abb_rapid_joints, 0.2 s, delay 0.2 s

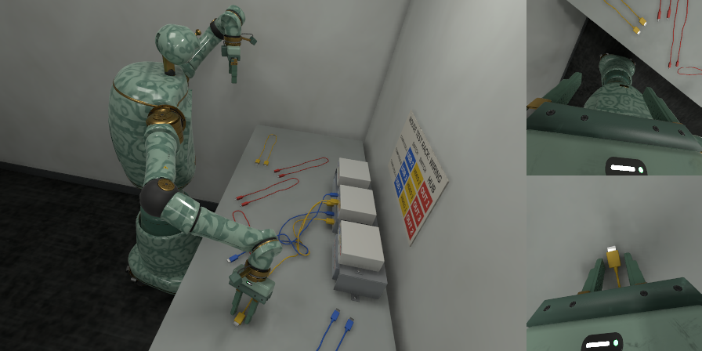R joints 103 93 -118 82 97 -98 156, 282 -712 16, -32 -38 -87, -77 64 0, 36. L joints 140 31 -81 110 -93 130 -140, 333 105 393, 0 0 -100, 0 -100 0, 110. Torso joints 272. Base. Camera 215 -1102 793, 18 78 -60, 98 -18 7
T_ROB_R: MoveAbsJ [103.3,92.5,-118.2,82.4,97.2,-97.8,156.5], vmax, fine, tool0;
T_ROB_R: g_MoveTo 35.7;
T_ROB_L: MoveAbsJ [140.3,31.3,-81.1,110.0,-93.4,130.1,-140.1], vmax, fine, tool0;
T_ROB_L: g_MoveTo 110.0;
Set_torso [272.0];
Set_base [0.0,0.0,0.0];

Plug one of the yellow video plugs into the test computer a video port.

T_ROB_R: MoveAbsJ [103.2,92.3,-118.3,82.1,97.2,-97.6,156.4], vmax, fine, tool0;
T_ROB_R: g_MoveTo 0.0;
Set_base [-0.1,0.0,0.0];
